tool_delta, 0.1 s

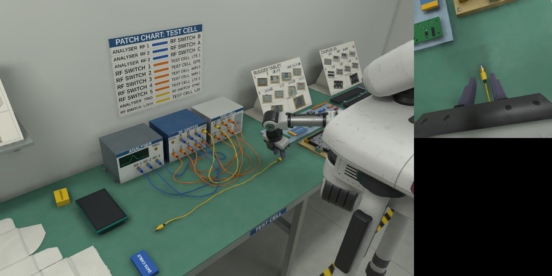R 345 824 1212, 33 91 27, 63 0 -78, 31. Base. Camera 1666, 1 52 85, 100 -2 0

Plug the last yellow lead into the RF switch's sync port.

R498500520501500499500 B500500500
